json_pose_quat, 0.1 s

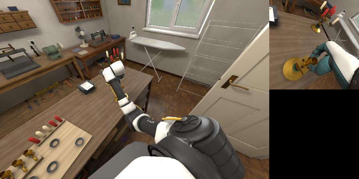R 578 -285 210, 1 0 -100, 90 -43 1, 23, tips 15 27 124, 23 64 125, 6 66 125, -10 40 63, -21 40 57. Base. Head -37 46. Camera 55 -52 696, 55 -42 -72, -61 -79 0
{"arm": {"position": [0.578, -0.285, 0.210], "rotation": [0.003, 0.847, 0.532, 0.002], "gripper": 0.023, "thumb": [0.015, 0.027, 0.124], "index": [0.023, 0.064, 0.125], "middle": [0.006, 0.066, 0.125], "ring": [-0.010, 0.040, 0.063], "little": [-0.021, 0.040, 0.057]}, "base": [0.000, 0.000, 0.000], "head": [-0.653, 0.800]}

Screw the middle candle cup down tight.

{"arm": {"position": [0.577, -0.284, 0.204], "rotation": [-0.001, 0.878, 0.479, 0.000], "gripper": 0.008, "thumb": [0.016, 0.040, 0.121], "index": [0.022, 0.059, 0.124], "middle": [0.006, 0.059, 0.123]}, "head": [-0.652, 0.800]}
